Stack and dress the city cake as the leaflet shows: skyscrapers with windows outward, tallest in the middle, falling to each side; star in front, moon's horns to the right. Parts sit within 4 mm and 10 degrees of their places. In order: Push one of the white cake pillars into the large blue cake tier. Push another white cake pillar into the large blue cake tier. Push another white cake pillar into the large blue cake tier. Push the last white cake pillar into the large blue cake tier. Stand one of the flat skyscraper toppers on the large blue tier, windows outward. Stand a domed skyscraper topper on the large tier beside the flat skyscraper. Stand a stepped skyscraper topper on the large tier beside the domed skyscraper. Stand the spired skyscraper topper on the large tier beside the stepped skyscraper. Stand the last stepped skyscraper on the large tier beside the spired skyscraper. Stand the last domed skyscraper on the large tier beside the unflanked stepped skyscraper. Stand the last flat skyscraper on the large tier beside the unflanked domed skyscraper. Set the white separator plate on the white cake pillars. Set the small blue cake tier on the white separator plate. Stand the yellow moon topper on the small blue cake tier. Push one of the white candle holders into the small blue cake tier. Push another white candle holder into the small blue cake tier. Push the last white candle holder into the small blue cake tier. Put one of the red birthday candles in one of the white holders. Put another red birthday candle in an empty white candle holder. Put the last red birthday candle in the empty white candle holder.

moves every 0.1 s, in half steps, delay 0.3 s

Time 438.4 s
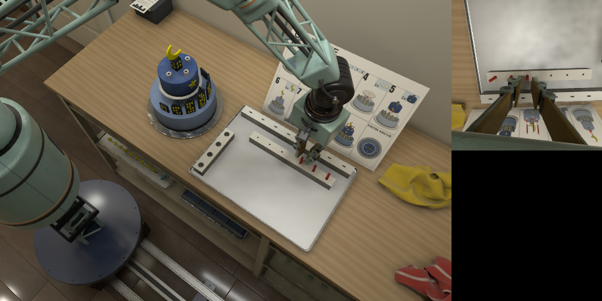C561 R555735378500600500431500572024e475564378

hold
R500500500
hold
hold
hold
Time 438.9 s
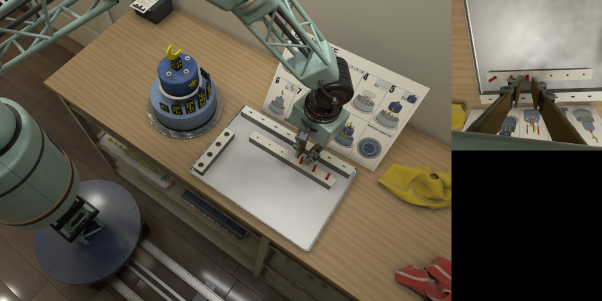C561 R555735378500600500431500572023e475564378

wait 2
R500478500
R498452502
R486420509
R471404521
R446398542
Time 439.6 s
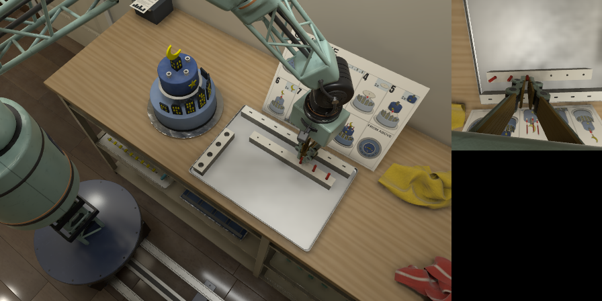C561 R555734378500600500431500572007e475563378

R426404561500498502500
R409416575
R403426578500498504500
R399436580
R395442584500496506500
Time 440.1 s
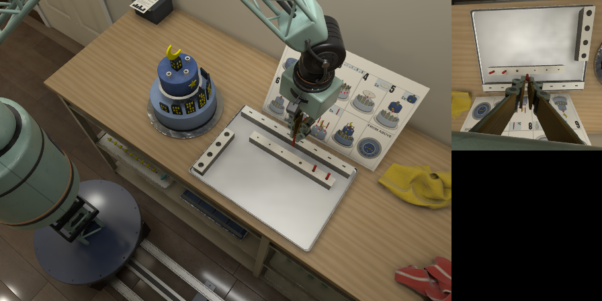C561 R545711386502600500431501572007e460543382

R395446584
R393448586502496506500
R393452586
R391456586502496506500
R391462588
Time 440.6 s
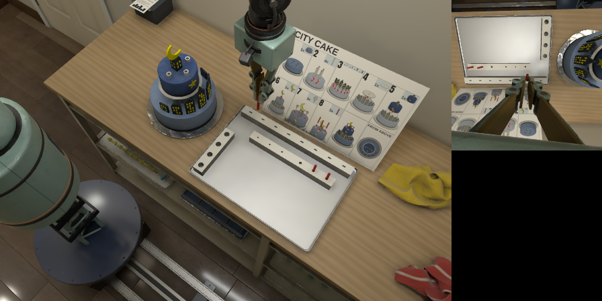C561 R518693408503600499429503571007e437522394

R391466588502498506500
R393472586502498506500
R397480582502496506500
R415490567
R438500550504498506500
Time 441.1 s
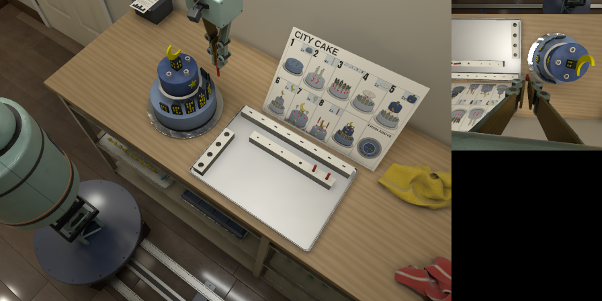C561 R490682430503600499427503569007e414509405

R463510531
R479512517
R492510506
R498504502
hold
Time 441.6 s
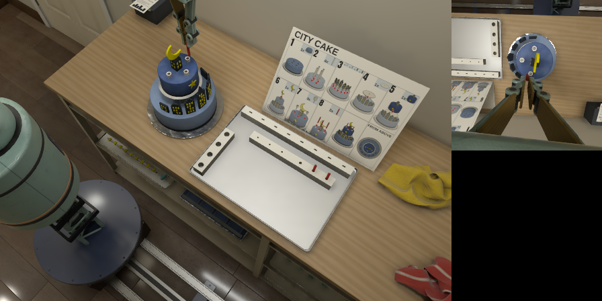C561 R470680446502600499426502567007e402504412

hold
R500502500
R500506500
R498510500
R498512500
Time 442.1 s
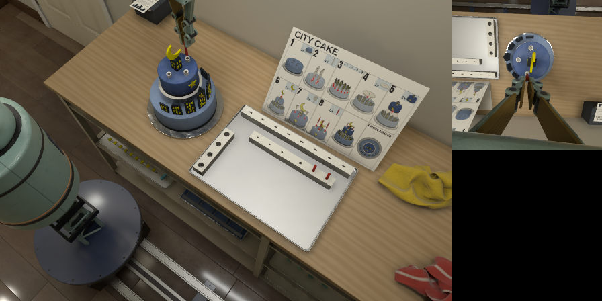C561 R469681447500600500426500567007e403505412

R498510500
R500508500
R500510500
R500512500
R500512500
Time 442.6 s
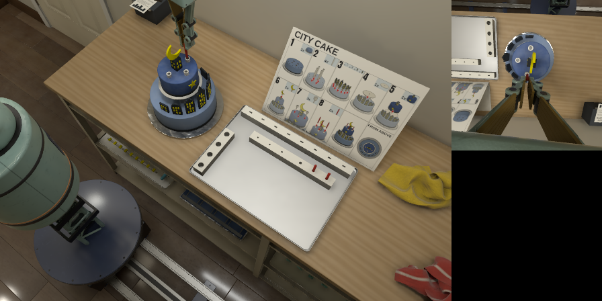C561 R469683447500600500426500567007e405505413

R500510500
hold
hold
hold
hold
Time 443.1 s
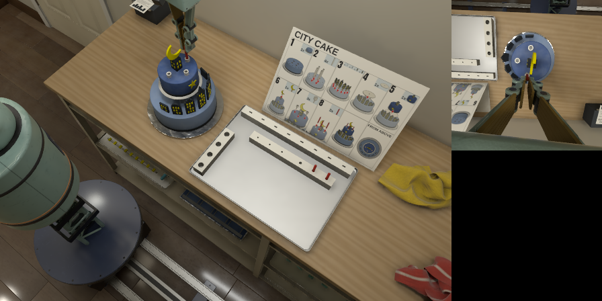C561 R469686446500600500426500567007e407507414

R500500500500500500510
R500500500
hold
hold
hold
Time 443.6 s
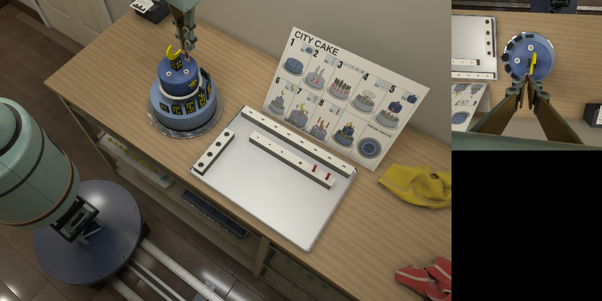C561 R469687446500600500426500567007e407507414

hold
hold
R500480500
R500456500
R502430498500498500500
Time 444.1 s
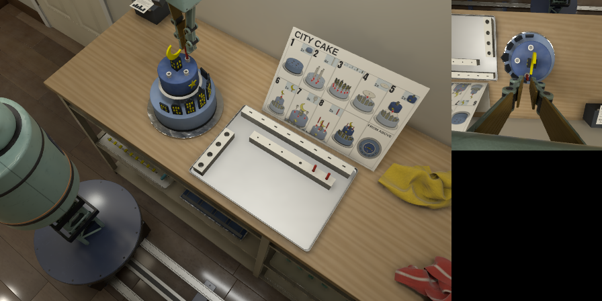C561 R469687447500600500426500567017e407507414

R510424492500496500500
R533434473500484502500
R558454450498472502500
R583484435498464502500
R591506425498458502500
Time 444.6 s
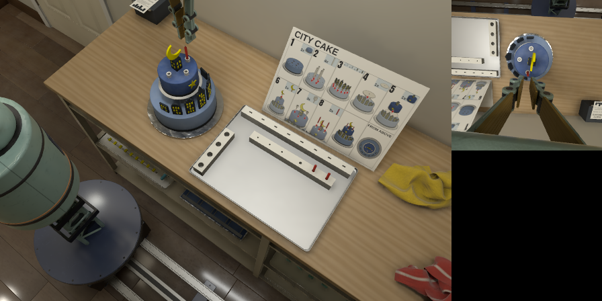C561 R470674446501600500425500566017e399502409

R597522422498456500500
R597530422498456498507
R595536424498458496500
R593542424498458496500
R591546423498458496500
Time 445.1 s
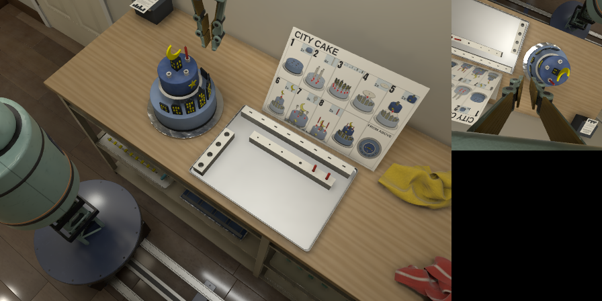C561 R490670430499600501408499538017e409505401

R591550423498458496500
R591552425498458496500
R591556425496458496500
R589560427496460494500
R587562427498460494500
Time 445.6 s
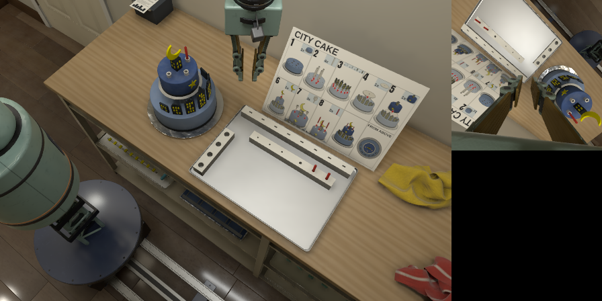C561 R514680410498600501400498500024e430516393

R587566427498460494500
R587570429498460494500
R583576431498462494500
R579578433498464494500
R572582439498466494500
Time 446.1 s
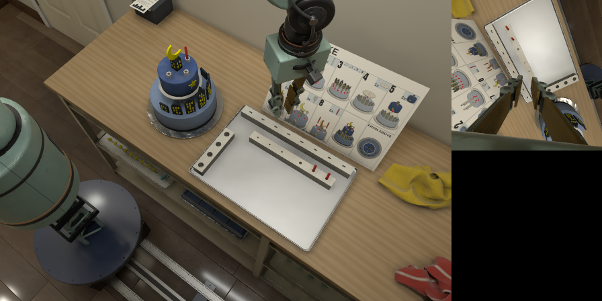C561 R537695391498600501407498464024e450533384

R564584448498470494500
R548576462498480494500
R531564475498486494500
R517546487
R506530494
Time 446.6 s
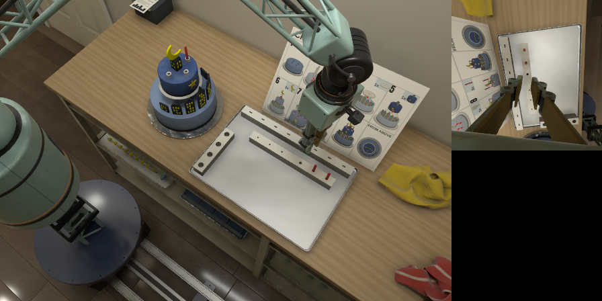C561 R558717374498600501424499435024e471558374

R500514498
hold
hold
hold
R500516500
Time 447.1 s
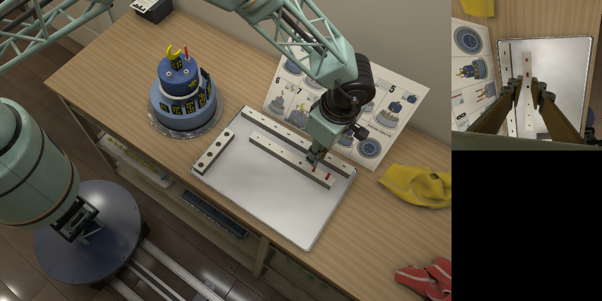C561 R561725371499600500427500432024e474562373

R500532500
R500544500
R500540500
R500530500
R500518500
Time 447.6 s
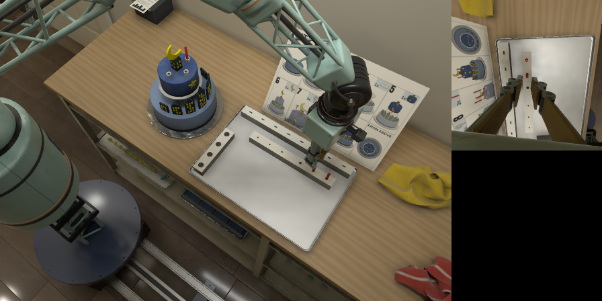C561 R561729371500600500427500432024e475563373

R500508500
hold
hold
R500498500500500500483
hold
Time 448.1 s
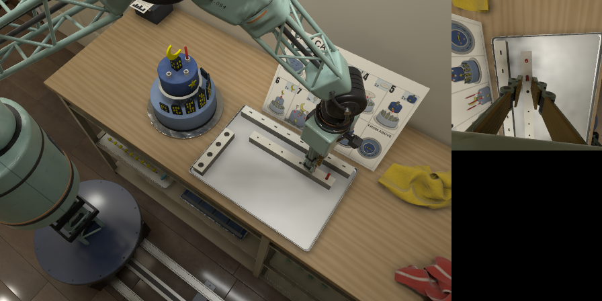C561 R561735371500600500427500432024e477568373

R500500500
hold
hold
hold
hold
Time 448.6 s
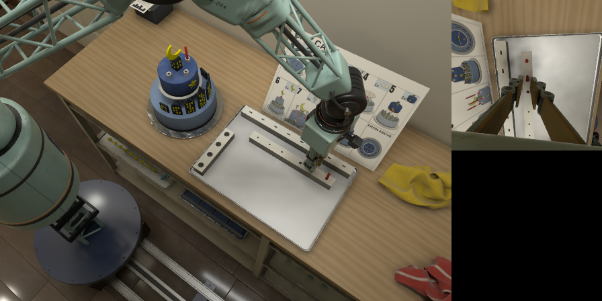C561 R561735371500600500427500432014e477568373

hold
R500480500
R496456502500498500500
R484428507500492500500
R467416517500486500500
R447408528500478502500
R431408537500470502500
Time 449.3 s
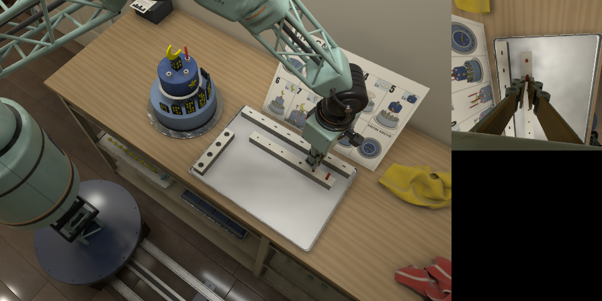C561 R561731372500600500427500431007e476565373

R420414543500464502500
R414420547500462504500
R410426547500462506500
R408430548500462506500
R408434548500460506500
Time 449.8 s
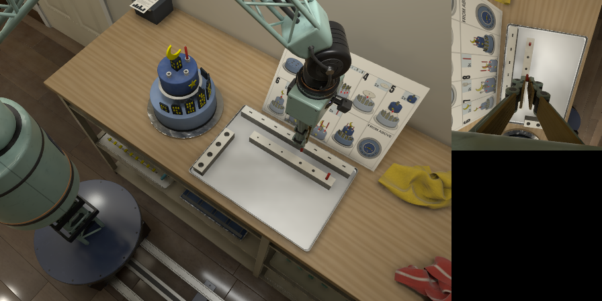C561 R546708379502600500445501417007e459542378

R406436548500458506500
R404440550500458506500
R404444550500458506500
R404448552500458506500
R402450552502458508500
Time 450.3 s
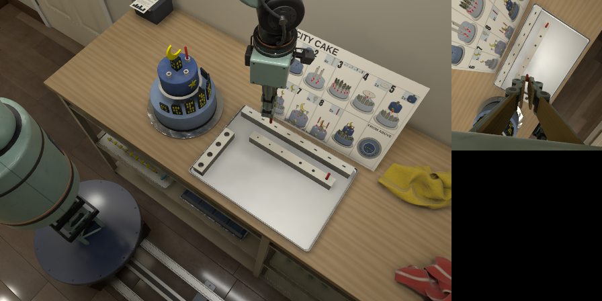C561 R523690392503600500478500402007e437521385

R400450552502458508500
R400454552500456506500
R398460554500456506500
R396462554500456506500
R398468554502456506500
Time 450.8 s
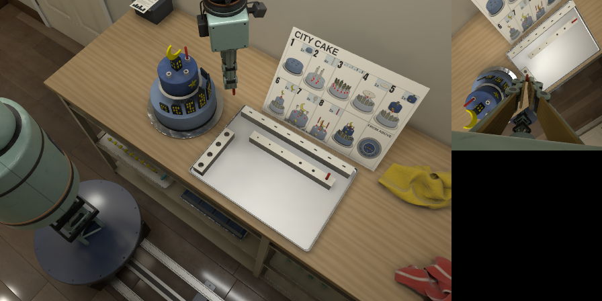C561 R497676405502600500516499401007e414506391

R396474554502456506500
R398488554502456506500
R402502552502456506500
R422528541502466506500
R447550528502478506500
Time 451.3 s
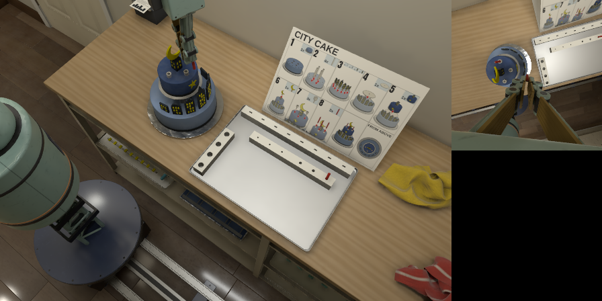C561 R470666419503600499554498416007e391496395

R475564515502488506500
R492562506
R498546500
R500526500
R498510500
